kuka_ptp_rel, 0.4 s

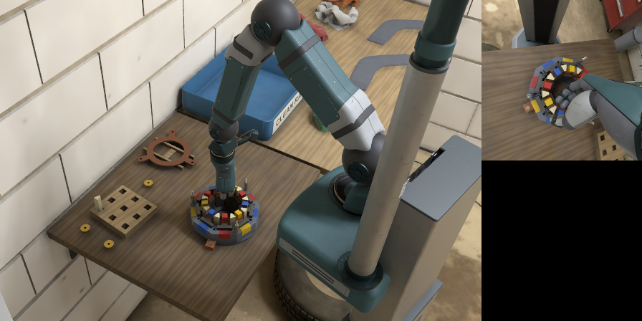R joints -8 44 123 13 -130, 453 20 101, 46 -40 -79, -59 53 -61, 27, tips 15 27 125, 23 69 125, 6 68 125. Torso joints 789. Base. Camera -300 812 1214, 48 -55 -68, -72 -70 5

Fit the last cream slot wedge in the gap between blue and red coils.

PTP_REL {A1 -0.34, A2 -0.53, A3 0.00, A4 0.54, A5 1.33}
GRIP(25.1)
